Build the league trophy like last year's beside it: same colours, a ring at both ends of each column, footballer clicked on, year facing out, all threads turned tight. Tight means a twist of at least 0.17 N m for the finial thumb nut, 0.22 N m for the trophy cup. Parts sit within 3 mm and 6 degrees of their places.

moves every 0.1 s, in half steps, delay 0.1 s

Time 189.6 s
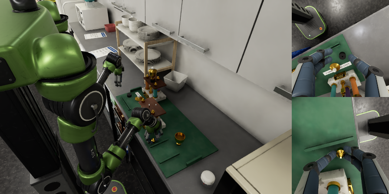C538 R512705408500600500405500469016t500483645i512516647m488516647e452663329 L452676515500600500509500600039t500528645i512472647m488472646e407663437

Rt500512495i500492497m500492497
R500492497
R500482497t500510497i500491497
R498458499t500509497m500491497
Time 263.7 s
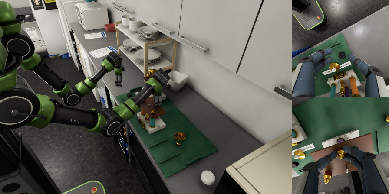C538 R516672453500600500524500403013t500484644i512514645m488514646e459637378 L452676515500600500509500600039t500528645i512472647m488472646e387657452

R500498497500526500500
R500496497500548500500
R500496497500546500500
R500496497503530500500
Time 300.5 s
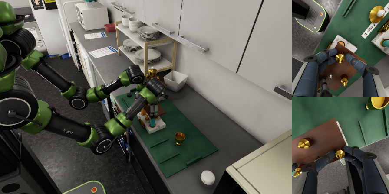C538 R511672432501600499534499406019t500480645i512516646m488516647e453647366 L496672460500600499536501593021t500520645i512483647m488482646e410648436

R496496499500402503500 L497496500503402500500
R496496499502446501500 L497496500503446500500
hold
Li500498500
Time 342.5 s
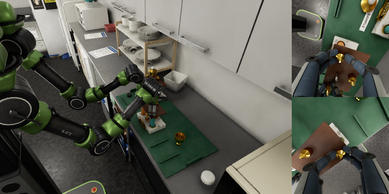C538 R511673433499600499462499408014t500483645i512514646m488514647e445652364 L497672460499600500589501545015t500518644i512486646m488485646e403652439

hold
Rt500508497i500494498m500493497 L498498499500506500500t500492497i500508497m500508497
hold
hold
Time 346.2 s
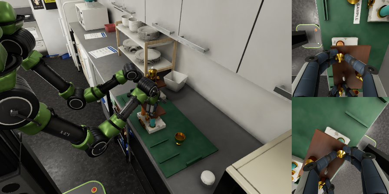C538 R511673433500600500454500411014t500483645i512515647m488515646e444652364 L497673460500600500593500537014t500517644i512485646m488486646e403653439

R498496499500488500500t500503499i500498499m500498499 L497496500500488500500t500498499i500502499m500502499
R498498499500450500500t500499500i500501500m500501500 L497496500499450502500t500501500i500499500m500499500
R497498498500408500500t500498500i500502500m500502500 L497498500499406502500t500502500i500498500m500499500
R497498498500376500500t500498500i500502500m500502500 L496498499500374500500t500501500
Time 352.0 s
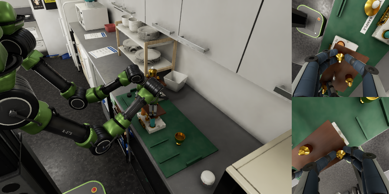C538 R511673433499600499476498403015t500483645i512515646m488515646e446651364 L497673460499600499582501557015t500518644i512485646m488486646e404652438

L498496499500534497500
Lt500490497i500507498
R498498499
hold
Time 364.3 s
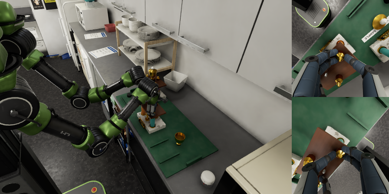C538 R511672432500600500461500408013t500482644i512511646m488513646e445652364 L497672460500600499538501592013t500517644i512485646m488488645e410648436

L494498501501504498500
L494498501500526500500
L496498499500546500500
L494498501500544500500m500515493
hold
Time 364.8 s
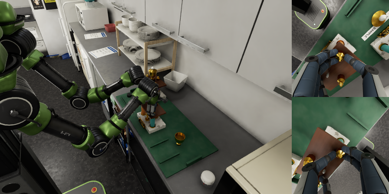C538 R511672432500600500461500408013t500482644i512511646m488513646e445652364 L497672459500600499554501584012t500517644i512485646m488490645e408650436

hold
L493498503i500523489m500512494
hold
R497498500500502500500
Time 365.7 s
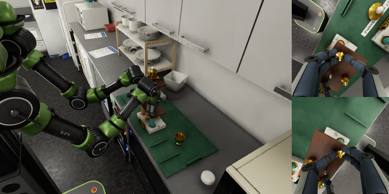C538 R511672432499600500448499414012t500482644i512510645m488513646e444652364 L497672459500600500558500582012t500516644i512485646m488490645e407650437

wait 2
Rt500517493i500485493m500484494 Lt500483493i500518492m500509496
Rt500506498i500495498m500494498 Lt500494498i500507498m500503499
Rt500499500i500501500m500501500 Lt500501500i500499500m500499500
Rt500498500i500502500m500502500 Lt500502500i500498500m500498500
Rt500497500i500503500m500503500 Lt500502500i500498500m500497500
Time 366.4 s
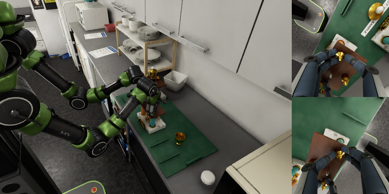C538 R511672432499600500447499415017t500480645i512512646m488516647e444652364 L497672459500600500558500582017t500519644i512482646m488488645e407650437

Rt500496500i500504500m500503500
Rt500490500i500515500m500513499 L493498503
Rt500492501i500518501m500511500
Rt500496501i500514501m500508500 Lm500501499
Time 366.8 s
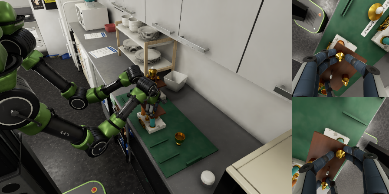C538 R511672432499600500447499415035t500472645i512523646m488525646e444652364 L497672460500600500558500581019t500520644i512481646m488486646e407650437

R497498500i500505500
hold
Ri500498500 Lm500502499
hold
Lm500503499
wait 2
R498496499 Lm500503499
R500490497 L497488500
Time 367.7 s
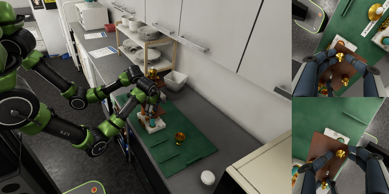C538 R511672432499600500447499415038t500472646i512527646m488527647e444652364 L497672460500600500558500582019t500520644i512481646m488486645e407650437

R506482492 L496474502m500504499
R525480478500496500500 L492452511
R549484461500490500500 L483440527
R572494443500486500500 L470460557t500498500i500499500m500500499
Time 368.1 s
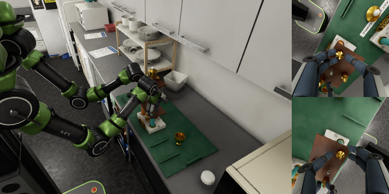C538 R515670430499600500448499414038t500472646i512527646m488527647e446651364 L496666462500600500558500582018t500520644i512481646m488489645e409649437

R586504433500484500500 L456494584t500500501i500498500m500494501
R594512429501484498500 L445528603t500501501m500492502
R595520427501484498500 L441546610500498500500t500502501m500492502
R592526428501484498500 L441556610t500502501
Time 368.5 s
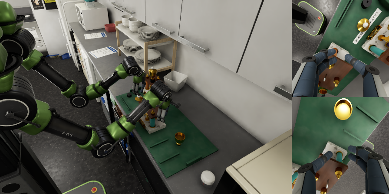C538 R530671418500600500457500410038t500472646i512527646m488527647e454649361 L488668477500600499558501582022t500520645i512480646m488482646e404652443

R589534428500484500500 L442560608
R583544434500484500500 L443562606
R574552439500486500500 L444564605t500501500
R551550458 L445566603
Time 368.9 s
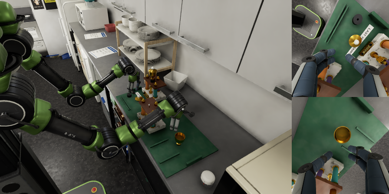C538 R546680406499600500466500406038t500472646i512527646m488527647e462645357 L478680497500600499557501582025t500522646i512479646m488480646e396655448

R530542475 L446568602
R510526490500498497500 L446570599
L449568591501498498500
L459558569
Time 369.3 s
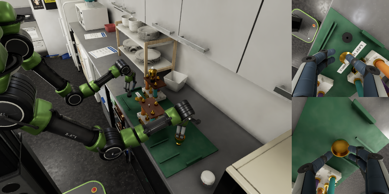C538 R549684404500600500467500406038t500472646i512527646m488527647e464644355 L471690512500600499557501582025t500522645i512479646m488480646e390656452

L474542545
L487524522
hold
hold
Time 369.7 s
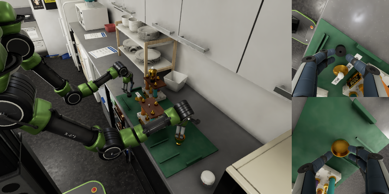C538 R549684404500600500467500406038t500472646i512527646m488527647e464644355 L468696518500600499557500582025t500522645i512479646m488480646e389656453

R500498497
hold
R498498499
Rt500492500i500508500m500508500 Lt500508500i500492500m500492500
R498496499t500486500i500514500m500514500
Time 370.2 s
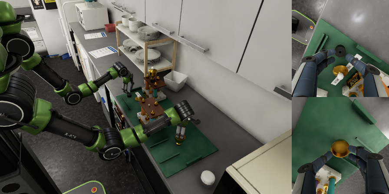C538 R549684404500600500467500406045t500468646i512530646m488530647e464644355 L467696518500600500557500583032t500525646i512476647m488477646e389656453

hold
hold
hold
hold
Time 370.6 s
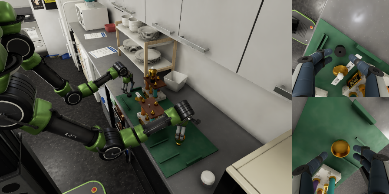C538 R549684404500600500467500406066t500458646i512541646m488541647e464644355 L468696518500600500557500583041t500530645i512472647m488472646e389656453

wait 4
L498512499
R497500500 L500536497502500501500
L500550497
L500548497
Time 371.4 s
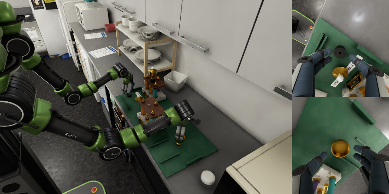C538 R549684404500600500467500406066t500458646i512541646m488541647e464644355 L468700517500600500556500583041t500530645i512472647m488472646e388656452

L498532499
hold
R497498498
hold
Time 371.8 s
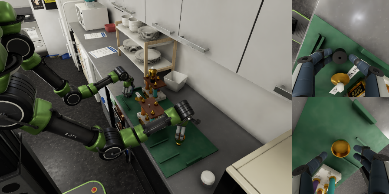C538 R549684404500600500467500406066t500458646i512541646m488541647e464644355 L468705518500600500557500582041t500530645i512472647m488472646e388657452

L497500498
hold
hold
L498498499
hold
hold
L500498497
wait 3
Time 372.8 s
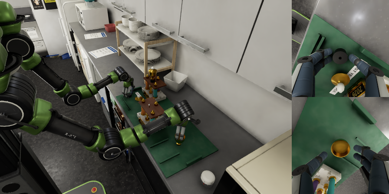C538 R549684404500600500467500406066t500458646i512541646m488541647e464644355 L468705517500600500556500583041t500530645i512472647m488472646e388657452

Lt500496500i500504500m500504500
Lt500495500i500505500
Lt500495500i500505500m500505500
Lt500495500i500505500m500504500
Lt500495500i500505500m500504500
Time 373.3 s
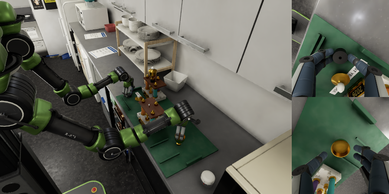C538 R549684404500600500467500406066t500458646i512541646m488541647e464644355 L468705517500600500557500583031t500525646i512476647m488477646e388657452

Lt500498500i500505500m500504500
Lt500501500i500500499m500504500
Lt500497499i500502499m500501500
Lt500492498i500505499m500503499
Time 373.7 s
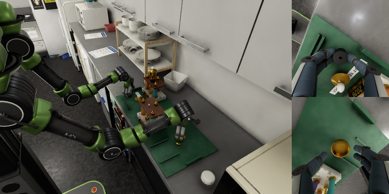C538 R549684404500600500467500406066t500458646i512541646m488541647e464644355 L468705517500600500557500583029t500525646i512477646m488479647e388657452

Lt500488496i500508498m500505498
R498502499 L498496499t500491497i500507498m500505498
R498522499 L498488499
R500544497502500501500 L500474497t500493498
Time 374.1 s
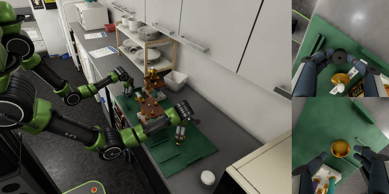C538 R549685404500600500467500406066t500458646i512541646m488541647e464644355 L468704517500600500556500583027t500522645i512477647m488479646e388657452

R500550497 L504450491
R498540496 L509426480
R497524498 L520410460
R497510498 L528404442500498500500
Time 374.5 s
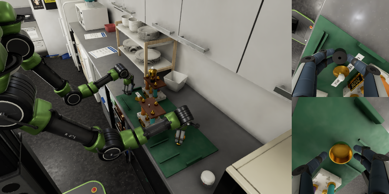C538 R549693404499600500467500406066t500458646i512541646m488541647e463645355 L470692513500600500556500583027t500522645i512477647m488479646e389656452

L538408424
L543414413
L548422407
L550428403
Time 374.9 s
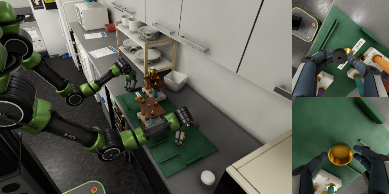C538 R549693404500600500467500406066t500458646i512541646m488541647e463645355 L478678499500600501556500583027t500522645i512477647m488479646e395655449

L551432402500498500500
L554438398
L553442396
L554446394
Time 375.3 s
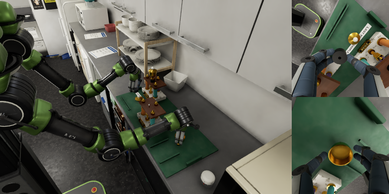C538 R549693404500600500467500406066t500458646i512541646m488541647e463645355 L486669485500600501555499583027t500522645i512477647m488479646e402652445

L554450394
L556456392499498502500
L557460391
L558466389
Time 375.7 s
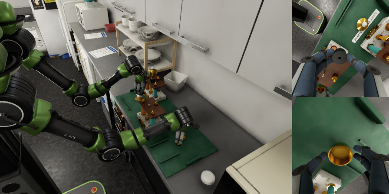C538 R549693404500600500467500406066t500458646i512541646m488541647e463645355 L496662467499600501554500584027t500522645i512477647m488479646e411647440

R497498500 L556478392
L551490399
L537504423
L523514450498498499500
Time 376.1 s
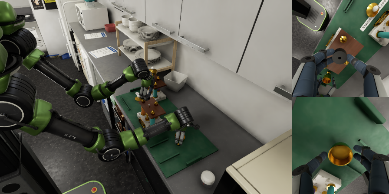C538 R549693404499600500467500406066t500458646i512541646m488541647e463645355 L505660449499600501554500584027t500522645i512477647m488479646e418643433

L509516477
L503508492
hold
hold
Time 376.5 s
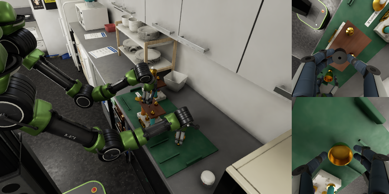C538 R549693404499600500467500406066t500458646i512541646m488541647e463645355 L507662447499600500553500585027t500522645i512477647m488479646e419642431

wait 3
L494500501i500508498m500506498
L493500503
hold
L496498502
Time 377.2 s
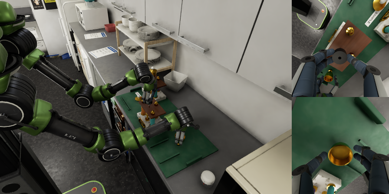C538 R549693404499600500467500406066t500458646i512541646m488541647e463645355 L506662447499600500553500585027t500522645i512478647m488479646e419642432

hold
hold
L496510502500500503500
L495520504499500504500
L497526505
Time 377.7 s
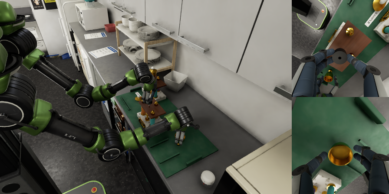C538 R549693404499600500467500406066t500458646i512541646m488541647e463645355 L506663447498600500553501584027t500522645i512478647m488479646e419642432

L498526503
L496528502
L496534502
L494534501
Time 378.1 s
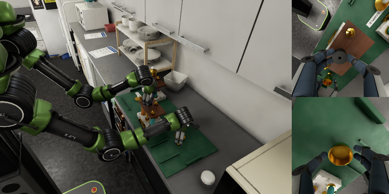C538 R549693404499600500467500406066t500458646i512541646m488541647e463645355 L506668448497600500553502585026t500522645i512478646m488479646e418643432

L494532501
L497528500t500492499i500509498m500506499
Lt500491497m500507498
Lt500492498
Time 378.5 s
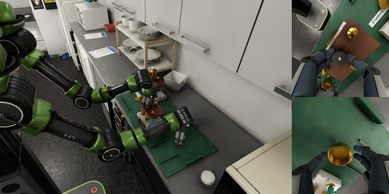C538 R549693404499600500467500406066t500458646i512541646m488541647e463645355 L506672447497600500553502584026t500522645i512478647m488479646e416644432

L494498501t500494499i500508498m500506499
Lt500494499
hold
Rt500505500i500495500m500495500 Lt500497499i500504499m500503499
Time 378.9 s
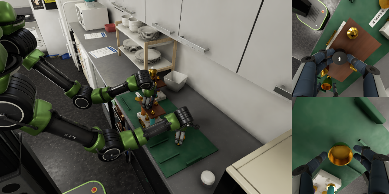C538 R549693404499600500467500406066t500458646i512541646m488541647e463645355 L506672447497600500553502585026t500522646i512478647m488479646e416644432

Lt500499500i500499500m500500499
Rt500505500i500495500m500495500 Lt500501500i500498500m500498500
Rt500505500i500495500m500495500 Lt500503500i500497500m500497500
Rt500505500i500495500m500495500 Lm500497500
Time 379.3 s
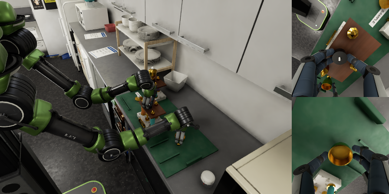C538 R549693404499600500467500406056t500463646i512536646m488536647e463645355 L506672448497600500553502585029t500523646i512476647m488478646e416644432

Rt500505500i500495500m500495500
Rt500501500i500499500m500499500 Lm500499500
Rt500505499i500497500m500496500 Lt500501500
Rt500510498i500494499m500493499
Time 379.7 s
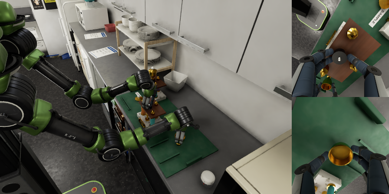C538 R549693404499600500467500406053t500464646i512534647m488534647e463645355 L506672448497600500553502585033t500526646i512474647m488475646e416644432

Rt500512497i500492498m500491498
R497492500 L497492500
R497480500t500511498i500490499m500490498 L497480500
R495458504500498500500 L495460507
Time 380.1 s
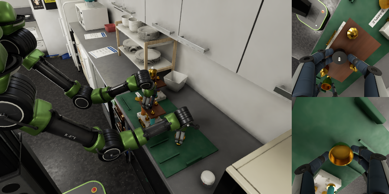C538 R549693404499600500467500406051t500466645i512534646m488534647e463645355 L506672448497600500553502585034t500526646i512474647m488475646e416644432

R488430511500496500500 L492438519
R474408523500490500500 L482434546500502500500
R459394537500482500500 L470450581
R445390554500476500500 L461478612500502500500
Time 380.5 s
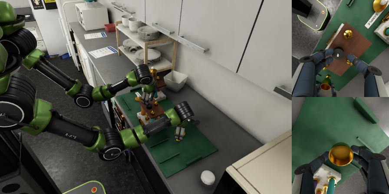C538 R547682406499600501470500405051t500466645i512534647m488534647e463644356 L505663452497600500554502584034t500526646i512474647m488475646e418643435

R434394566500472500500 L456500630500502497500
R424402574500468500500 L453518633
R420410576500466500500 L455530632
R418418579499462502500 L456540626501502498500
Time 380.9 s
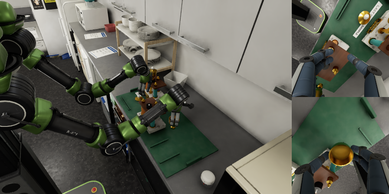C538 R536665417500600501486500401051t500466645i512534647m488534647e463642362 L498663473498600499555502584034t500526646i512474647m488475646e413646443

R416424583499462502500 L459550622
R412432585499460502500 L460560616502502497500
R409438588502460501500 L463572613502502497500
R408450590502458501500 L467582599
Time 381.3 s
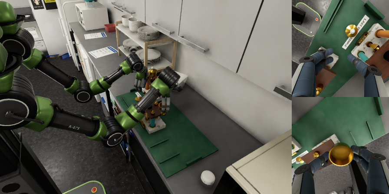C538 R521651433500600500511500401051t500466645i512534647m488534647e462639371 L491673495499600500556501583034t500526646i512474647m488475646e407648450

R408464590502458501500 L472594583501502498500
R420484576499464502500 L479590558
R445506552500476500500 L486574534
R467514526500486500500 L492548514
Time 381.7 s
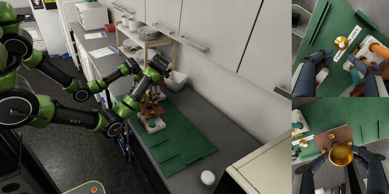C538 R507647446500600500532500405051t500466645i512534647m488534647e459637379 L488688507500600500557500582034t500526646i512474647m488475646e402650454

R485512507502494501500 L496524502
hold
hold
R498500499
